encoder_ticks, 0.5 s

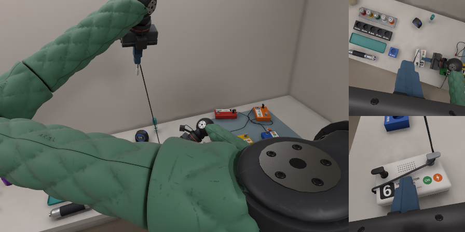R joints 29 -7 -26 69 55 -77 110, 798 233 43, -6 79 -62, 100 8 1, 0. L joints 88 59 -68 117 73 -102 -123, 745 338 571, 40 14 -91, 11 -99 -11, 0. Torso joints 847. Camera -66 406 845, 82 -18 -54, -26 -96 -8
2377,1966,1752,2834,2671,1167,3299,0,3053,2719,1275,3377,2883,883,650,0,847

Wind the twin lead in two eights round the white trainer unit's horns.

2378,1966,1747,2829,2665,1168,3302,0,3097,2633,1215,3452,2919,859,815,0,844
